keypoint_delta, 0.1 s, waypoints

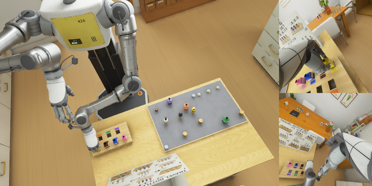R -376 706 369, 0 100 0, 5 0 -100, 104, tips 9 -10 133, 25 112 135, 7 113 135, -11 113 131. L -423 1166 324, 0 100 0, -34 0 94, 11, tips 15 -31 134, 16 -68 135, 7 -49 68, -11 -47 60. Base. Camera 1253, -11 86 50, 99 13 0

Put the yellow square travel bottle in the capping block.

R500500500 L500515500503501489496501510t499486497i502514496m500500501r500500500 B500500500
